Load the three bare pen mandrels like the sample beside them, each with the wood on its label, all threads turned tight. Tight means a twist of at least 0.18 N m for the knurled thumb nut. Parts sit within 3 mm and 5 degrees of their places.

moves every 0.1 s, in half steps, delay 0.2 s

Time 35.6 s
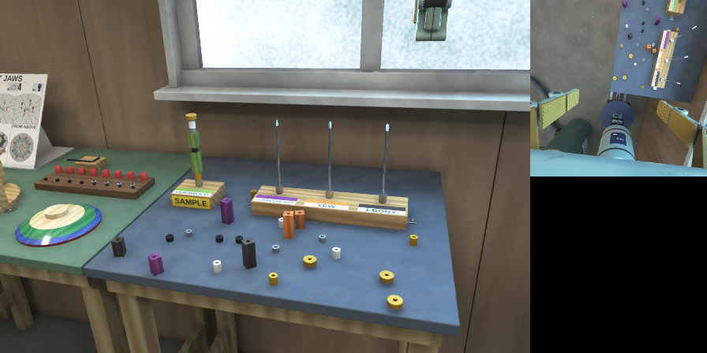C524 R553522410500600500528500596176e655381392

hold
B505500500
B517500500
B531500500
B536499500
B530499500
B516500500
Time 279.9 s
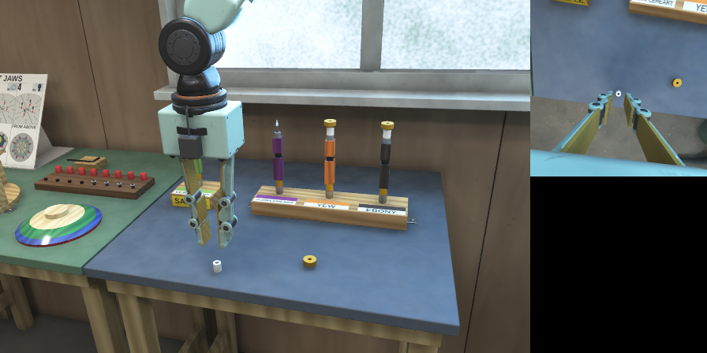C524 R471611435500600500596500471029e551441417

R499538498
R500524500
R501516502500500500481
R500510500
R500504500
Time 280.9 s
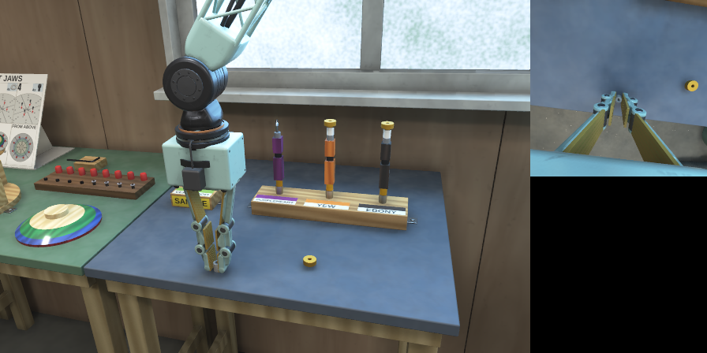C524 R471623435500600500596500471014e546449419

R499500498500500500500
hold
hold
R501480504
R505458512
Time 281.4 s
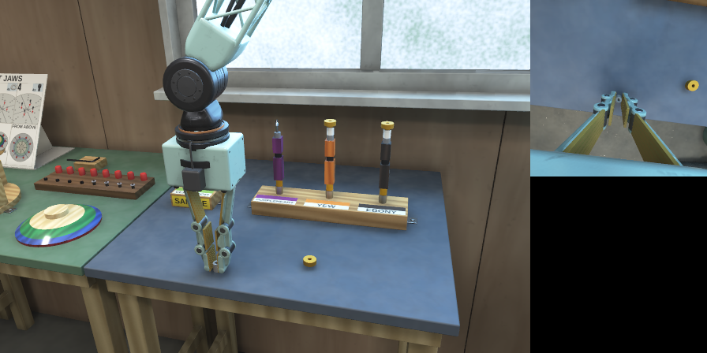C524 R471623435500600500596500471014e546449418

R517438530
R526434551
R535430564
R536432572
R536434572
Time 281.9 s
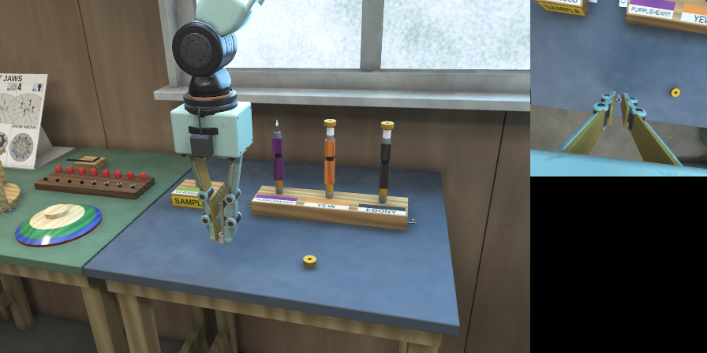C524 R475609443499600500596501471014e553440421

R537432573
R537432573
R537434573
R536434572
R537434573
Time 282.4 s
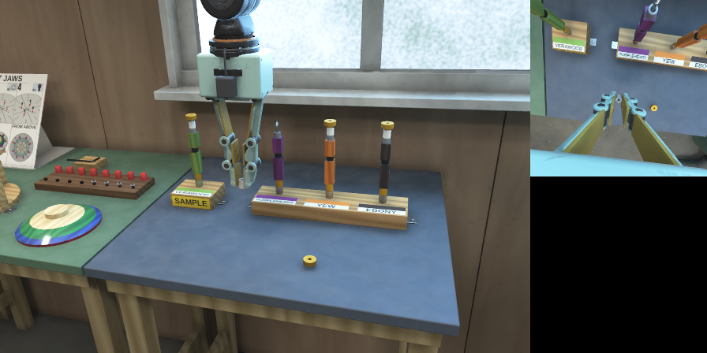C524 R485590463499600499596501471014e567428431

R537432573
R536432572
R536434572
R535442570
R532464564
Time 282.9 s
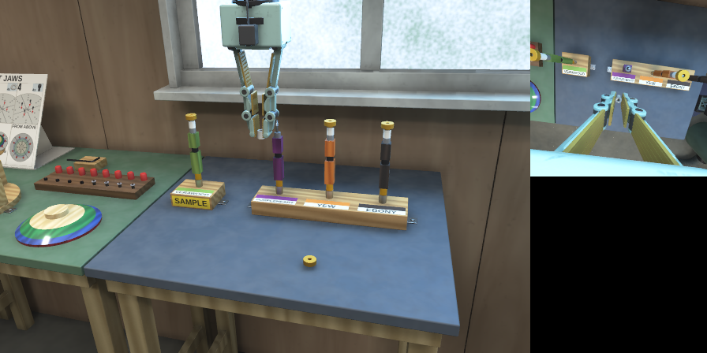C524 R495572483499600499596501471014e580419439

R527488555
R517506540
R512510524
R506508511
hold
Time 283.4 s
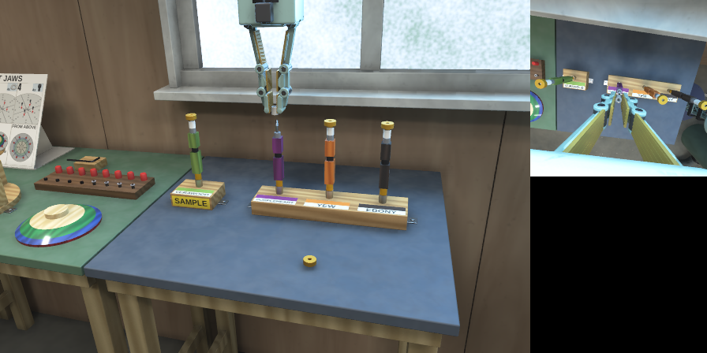C524 R503566497500600499596500471014e587416446

hold
hold
R500510500
R500518500
R500522500
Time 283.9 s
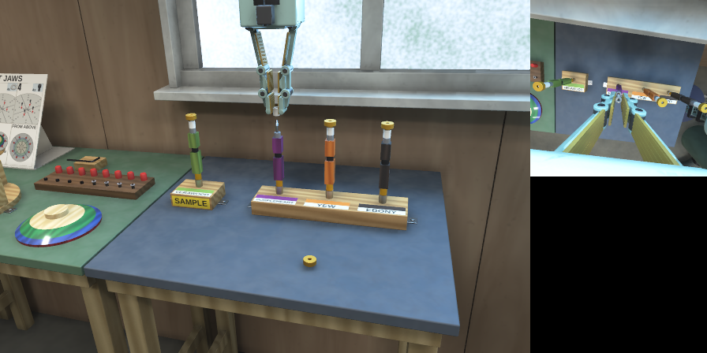C524 R503566498500600500596500471014e587417446

R500518500
R500522500
R500528500
R500526500
R500518500500500500515
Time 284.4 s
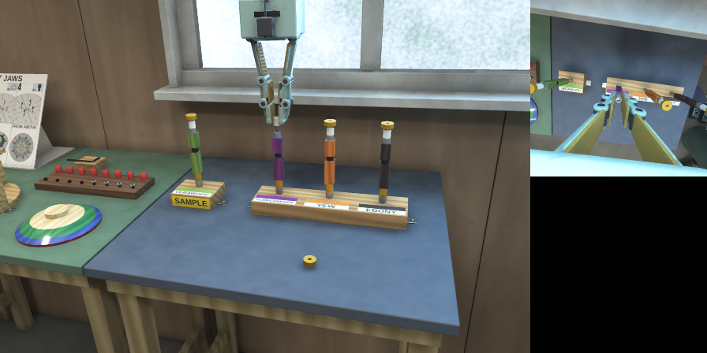C524 R503573498500600500596500471014e585419447

R500510500
hold
hold
hold
hold
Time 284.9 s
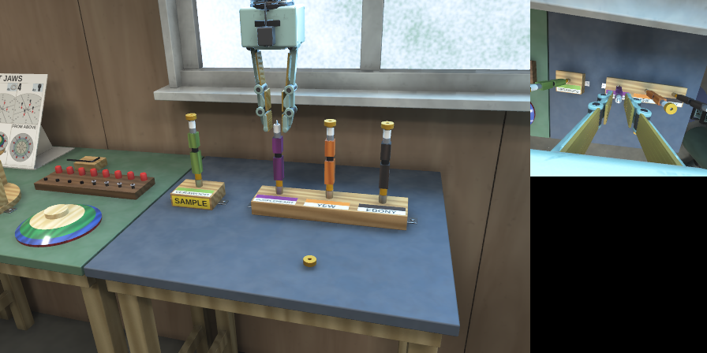C524 R503576498500600500596500471029e583421448

R500478500
R500456497500498500510
R506446479500492500500
R507454458500482500500
R512480433502458499500
R515510415500436497500
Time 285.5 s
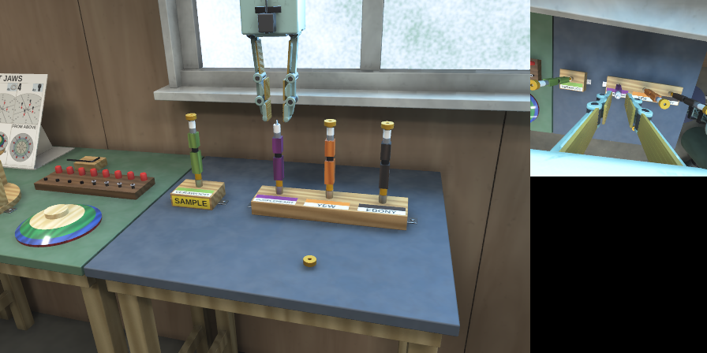C524 R504569496500600500596500473039e587417445

R516534409499426498500
R517542414499426498500
R518550421499426498500
R516560425497426500500
R515566428497426500500
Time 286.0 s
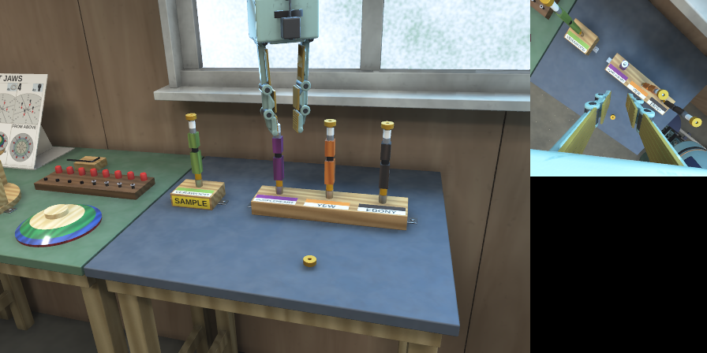C524 R508572474500600501595500530039e589411434

R514566429497426500500
R512566430497426500500
R515566433499426498500
R515564433499426498500
R512560436497428500500
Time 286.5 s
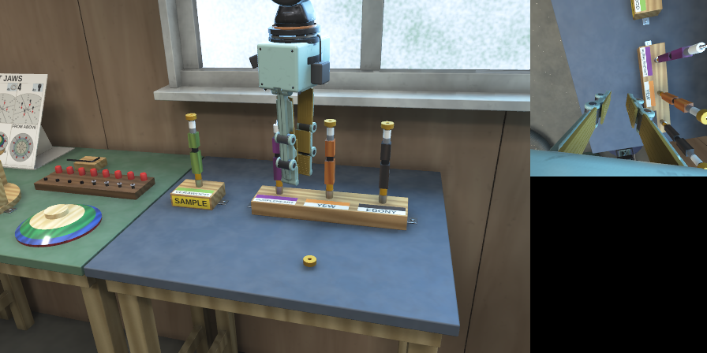C524 R512590454500600501551499586039e582414427

R511550447497436500500
R510540458497444500500
R507528471497462500500
R502516483498480501500
R502508493498492501500
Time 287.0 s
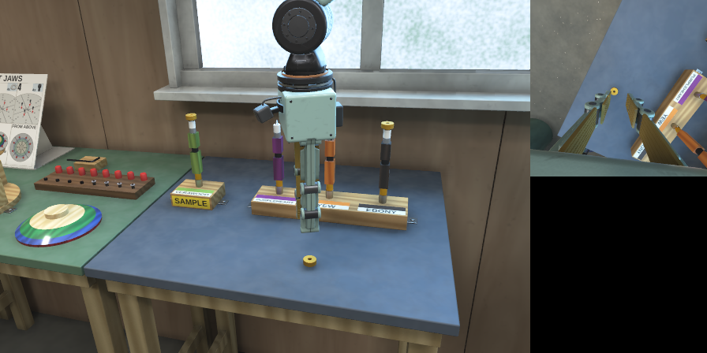C524 R515605438501600501487499599039e573419421

hold
hold
hold
R499514498
R499532498
